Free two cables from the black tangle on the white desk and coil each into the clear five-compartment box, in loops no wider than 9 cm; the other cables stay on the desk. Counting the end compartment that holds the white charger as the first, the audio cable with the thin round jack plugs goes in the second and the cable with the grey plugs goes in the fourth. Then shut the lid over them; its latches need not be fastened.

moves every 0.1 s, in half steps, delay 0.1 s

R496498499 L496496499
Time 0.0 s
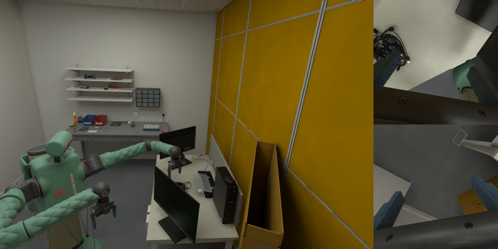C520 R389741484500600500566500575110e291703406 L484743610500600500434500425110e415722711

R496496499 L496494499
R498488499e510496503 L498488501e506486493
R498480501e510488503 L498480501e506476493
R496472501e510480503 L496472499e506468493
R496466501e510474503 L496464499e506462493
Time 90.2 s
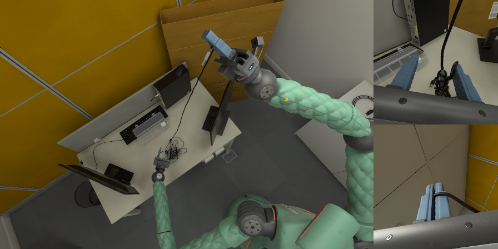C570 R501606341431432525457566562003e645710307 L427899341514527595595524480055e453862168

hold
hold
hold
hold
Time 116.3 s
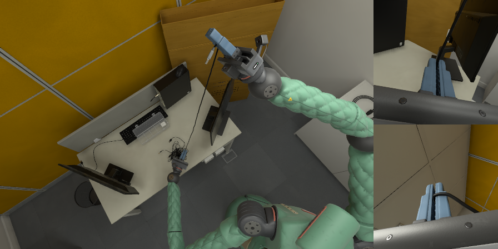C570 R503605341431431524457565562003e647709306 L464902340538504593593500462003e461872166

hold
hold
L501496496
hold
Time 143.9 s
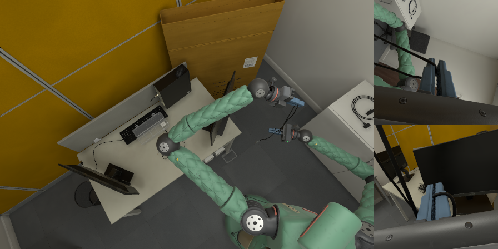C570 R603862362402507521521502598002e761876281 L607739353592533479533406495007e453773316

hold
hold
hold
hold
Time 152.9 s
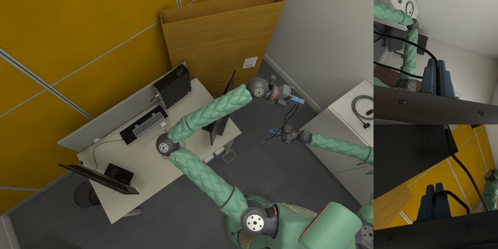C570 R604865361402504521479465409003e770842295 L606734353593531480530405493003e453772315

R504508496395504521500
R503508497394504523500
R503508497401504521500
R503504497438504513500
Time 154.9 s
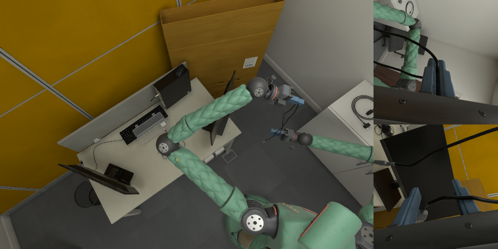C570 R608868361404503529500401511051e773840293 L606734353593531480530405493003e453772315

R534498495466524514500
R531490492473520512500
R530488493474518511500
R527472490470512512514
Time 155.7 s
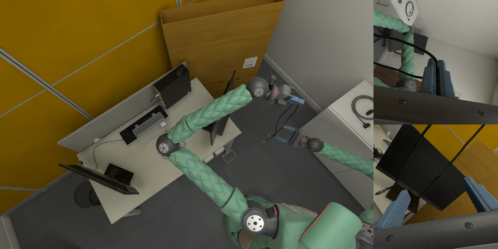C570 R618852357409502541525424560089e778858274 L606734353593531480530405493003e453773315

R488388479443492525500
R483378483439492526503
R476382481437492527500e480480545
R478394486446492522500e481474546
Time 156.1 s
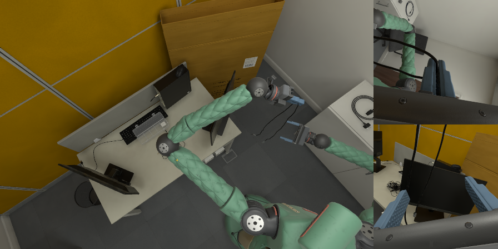C570 R615828354406501535532463587092e777853280 L606734353593531480530405493003e453773315

R486432488463494514500
R493458493479496510500
R496466493484498507500
R496466493484498507500
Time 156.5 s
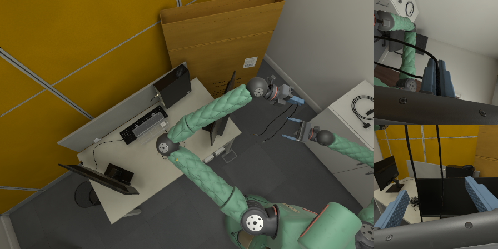C570 R613817353405501531531484594092e775851284 L606735353593531480530405493003e453773315

R494468491484498507500
R493468493486498505500e479516515
R493466493486498505500e450574509
R497476494489500506500e448584501
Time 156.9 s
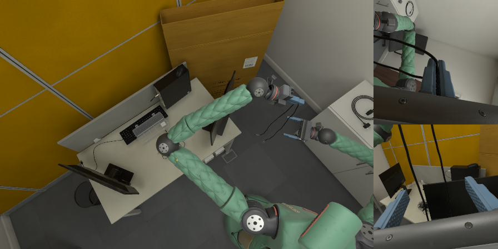C570 R611811353404501530530496595092e773851287 L606734353593531480530405493003e453772315

R501490496494500503500e473544498
Re490512501
hold
hold
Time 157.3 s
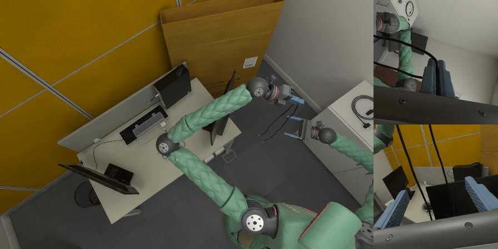C570 R611809353404500529529500596092e766862287 L606735353593531480530405493003e453772315

hold
R500498497
hold
hold
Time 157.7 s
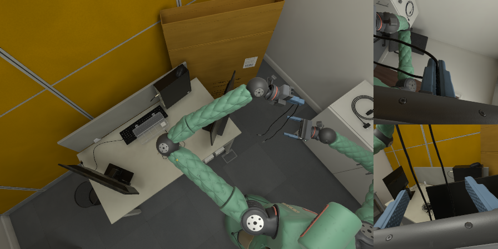C570 R611809353404500529529500596092e766862287 L606734353593531480530405493003e453773315

hold
hold
hold
hold
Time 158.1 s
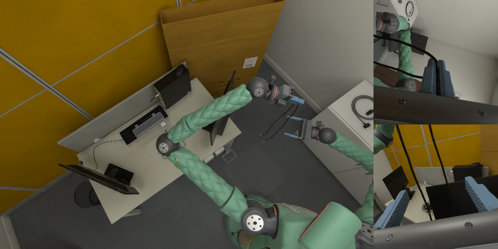C570 R611809353404500529529500596092e766862287 L606734353593531480530405493003e453773315

hold
hold
hold
hold
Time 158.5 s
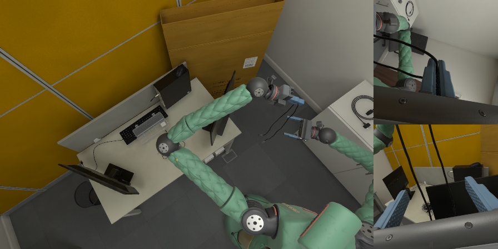C570 R611809353404500529529500596092e766862287 L606734353593531480530405493003e453773315

hold
hold
hold
hold
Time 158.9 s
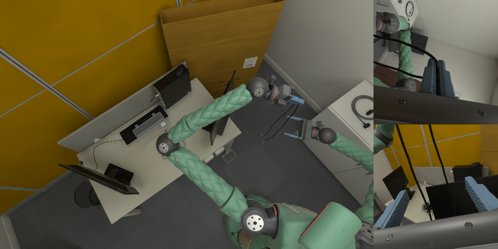C570 R611809353404500529529500596092e766862287 L606734353593531480530405493003e453773315

hold
hold
hold
hold
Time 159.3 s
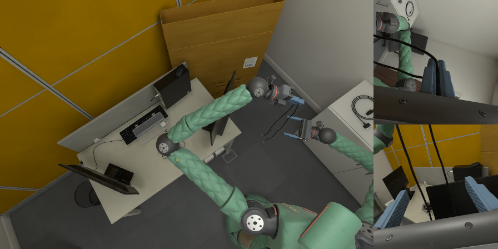C570 R611809353404500529529500596092e766862287 L606734353593531480530405493003e453773315

hold
hold
hold
hold
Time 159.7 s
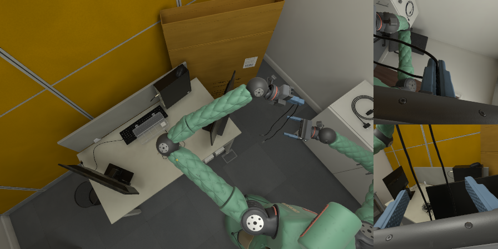C570 R611809353404500529529500596092e766862287 L606734353593531480530405493003e453773315

hold
hold
hold
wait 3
R477496500504500501500e469520517
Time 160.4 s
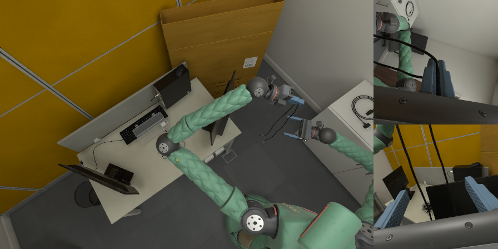C570 R611809353404500529529500596092e766862287 L606734353593531480530405493003e453773315

R455496502508500500500e446532533
R445498503510498502500e440532536
R452498505510498502500e442536529 L500498497
R462496504508500500500e442540520
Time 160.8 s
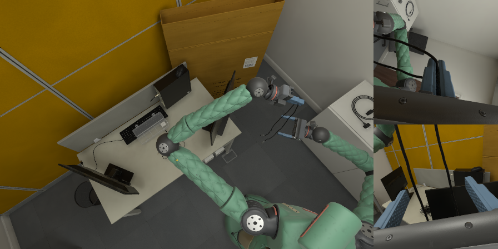C570 R602809354404498528528495596092e758867292 L606734353593531480530405493003e453773315

R472496500506500500484e450536515
R483496497504500501500e462528507 L506496494
R492496497501500501460e472526502
R499496499500500500460e483514503 L504496496
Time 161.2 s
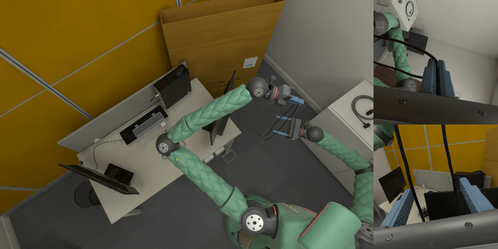C570 R596809355404496528528492596055e746876295 L606735353593531480530405493003e453772315

R500498497500500500460
R501496496500500500464
hold
hold
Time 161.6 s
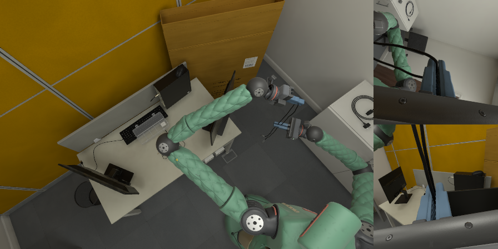C570 R596809355404497528528492596003e745877295 L606734353593531480530405493003e453772315

hold
hold
hold
hold
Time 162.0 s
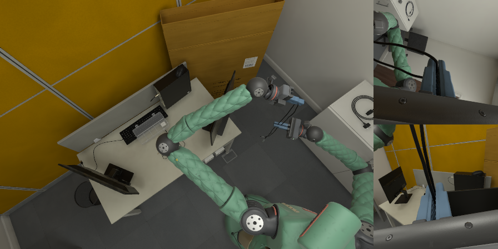C570 R596809355404497528528492596003e745877295 L606734353593531480530405493003e453772315

R501496496
hold
hold
hold
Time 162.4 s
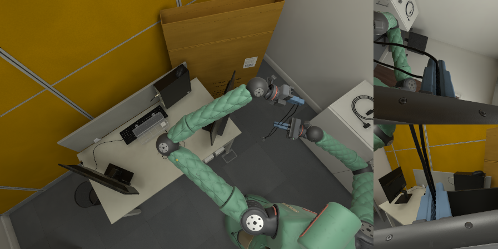C570 R596809355404497528528492596003e745877295 L606734353593531480530405493003e453772315

hold
hold
hold
hold
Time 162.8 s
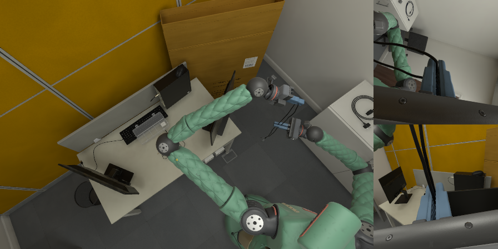C570 R596809355404497528528492596003e745877295 L606734353593531480530405493003e453772315

hold
hold
L511540528501502507500
L518584561503506514500
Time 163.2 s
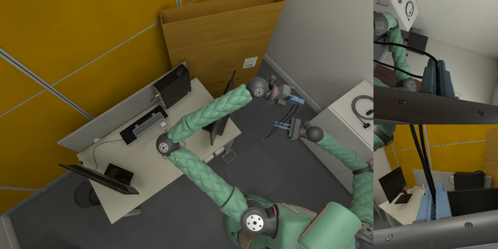C570 R596808355404497528528492596003e745877295 L606737355592533480532406493003e454773317

L523606578505506517500e533526546
L524608577505506517500e538516544
L519604565504506518500e533518540
L518606553505504520500e535518539
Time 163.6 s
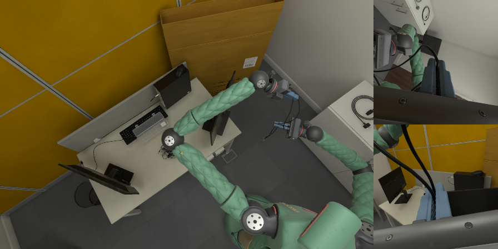C570 R596809355404497528528492596003e745877295 L611761372586545476543410488003e460777325

L515612541508502523500e528518531
L509618530510500527500e528512529
L505624520508500531500e524508524
R500498497 L504628510509500533500e521508521
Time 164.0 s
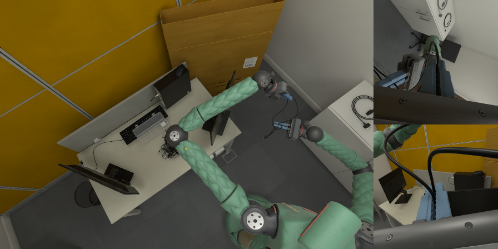C570 R596809355404497528528492596003e745877295 L612787380576561478559421483003e464779329

L503632506509500533500e527506524
L501630501509500533500e527506524
L500624497509500530500e527508524
L497616494510500527500e525510523
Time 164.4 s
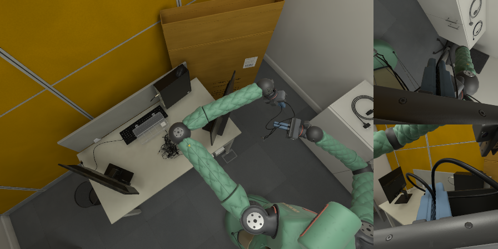C570 R596809355404497528528492596003e745877295 L613812381562577482573436478003e467780332

L496610490508500526500e525510523
L496608487508498526500e525510523
L494600489507498527500
L494588489508500526515
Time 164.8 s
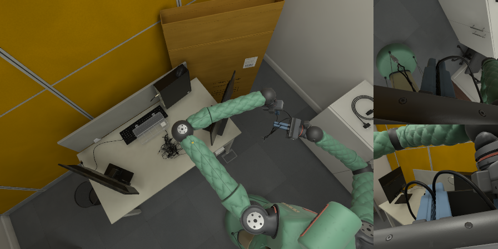C570 R596809355404497528528492596003e745877295 L611840379544589487585454475003e471781336

L496562493507500518500
L496534496503500509530
L494500497500500503500
L489474500e503490500
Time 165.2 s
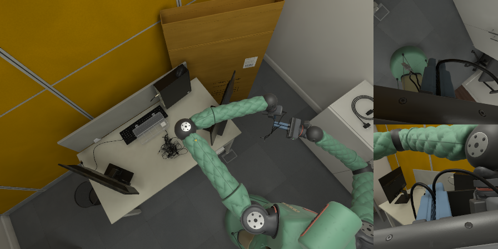C570 R596809355404497528528492596003e745877295 L610849379536593489589462474003e473783337

L483452503
L477438503501502499537
L472430497503512489500
L470432490507526473517
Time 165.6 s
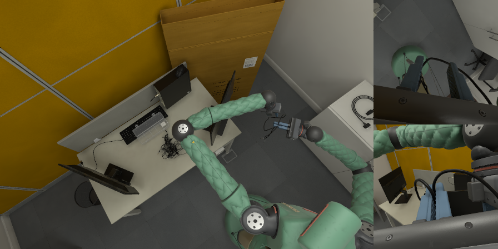C570 R596809355404497528528492596003e745877295 L606839380537592490588461472040e471780335

L468440481513540456500e438544451
L468446473521552441516e431562441
L468452467526554435500e434572438
L468456464531550434516e443572438
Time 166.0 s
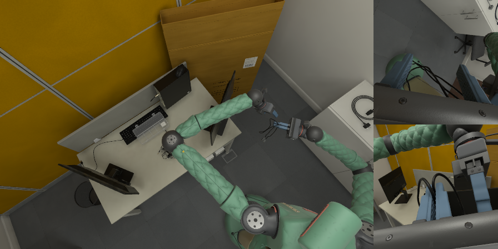C570 R595809355404497528528492596003e745877295 L597826375567573482550439439073e453791319

R504496496e501500501 L474456464535544433500
Re501498499 L475456463539538431500
L478456463540530435513
L482462459546526436500
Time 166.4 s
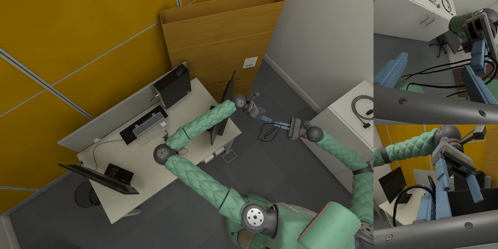C570 R596809355404497528528492596003e745877295 L591817368588540476501448415102e442802305

L489464460546522438508
L496476470536514457500
L502486479524506473500
L507490482520504480500
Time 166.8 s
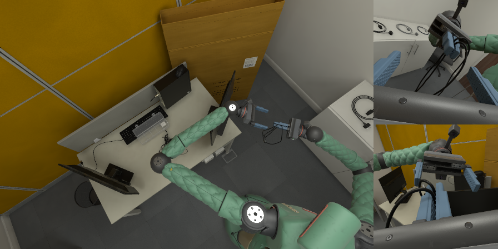C570 R596809355404497528528492596003e745877295 L589812362595518474479474406110e438809299

L509490480519504482500e506530503
L506488480519504482500e508546503
L504490482519504482500e507552502
L503490483517504483500e510558502
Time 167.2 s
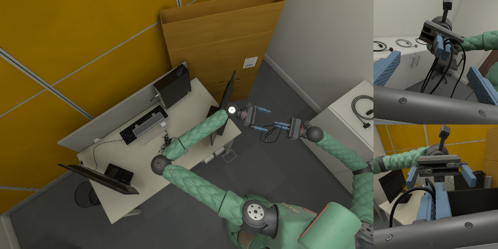C570 R596809355404497528528492596003e745877295 L590810358596507473473494404110e438817296

L503490486511502489500e507542502
Le508524506
L503496494501500499500
L503498497
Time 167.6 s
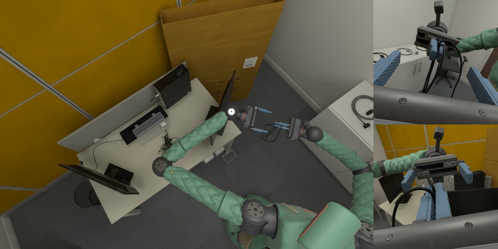C570 R596809355404497528528492596003e745877295 L590809357596504472472500404110e438822295

hold
hold
hold
hold
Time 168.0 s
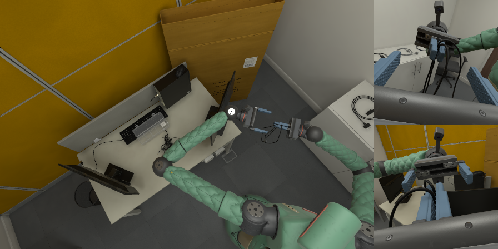C570 R596809355404497528528492596003e745877295 L590809357596504472472500404110e438822295

hold
hold
hold
hold
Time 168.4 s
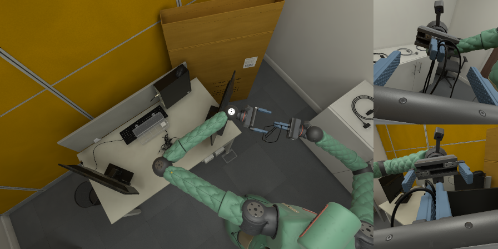C570 R596809355404497528528492596003e745877295 L590809357596504472472500404110e438822295

hold
hold
hold
hold
